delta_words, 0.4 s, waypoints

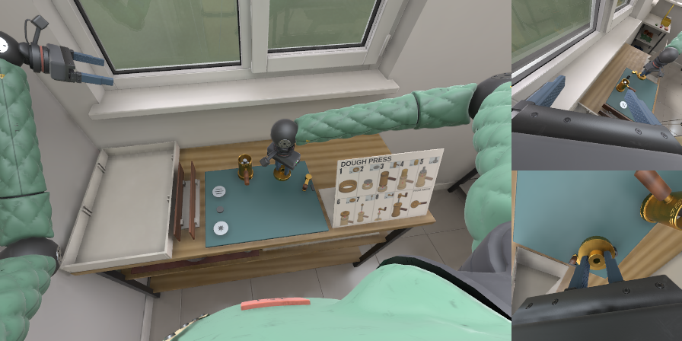R 104 702 527, 7 99 8, -78 0 62, 28. L -448 366 637, 72 51 47, 54 2 -84, 110. Camera 850, 0 80 60, 100 0 0

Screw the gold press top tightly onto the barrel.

R left 105 up 28 away 64 ccw 26 close 28 L left 1 down 1 tipaway 0
